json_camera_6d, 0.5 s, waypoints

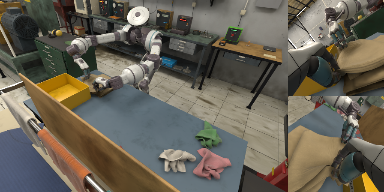R -523 -176 1366, -2 82 57, 68 43 -60, 2, tips 22 49 152, 31 71 154, 6 72 154. L -380 -60 1255, -46 55 70, 77 64 -1, 1, tips 23 -50 151, 30 -72 154, 6 -70 154. Base. Camera 825, 5 -79 -61
{"right": {"position": [-0.523, -0.176, 1.366], "rotation": [0.735, -0.377, 0.564, 0.678, 0.428, -0.598], "gripper": 0.002, "thumb": [0.022, 0.049, 0.152], "index": [0.031, 0.071, 0.154], "middle": [0.006, 0.072, 0.154]}, "left": {"position": [-0.380, -0.060, 1.255], "rotation": [0.450, -0.533, 0.717, 0.768, 0.641, -0.006], "gripper": 0.001, "thumb": [0.023, -0.050, 0.151], "index": [0.030, -0.072, 0.154], "middle": [0.006, -0.070, 0.154]}, "base": [0.000, 0.000, 0.000]}

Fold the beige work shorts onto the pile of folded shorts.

{"right": {"position": [-0.527, -0.153, 1.388], "rotation": [0.735, -0.378, 0.564, 0.678, 0.428, -0.597], "gripper": 0.000, "thumb": [0.024, 0.072, 0.142], "index": [0.029, 0.052, 0.146], "middle": [0.006, 0.063, 0.150]}, "left": {"position": [-0.379, -0.045, 1.265], "rotation": [0.451, -0.532, 0.717, 0.768, 0.641, -0.007], "gripper": 0.000, "thumb": [0.024, -0.073, 0.141], "index": [0.029, -0.054, 0.147], "middle": [0.006, -0.063, 0.150]}, "base": [0.000, 0.000, 0.000]}
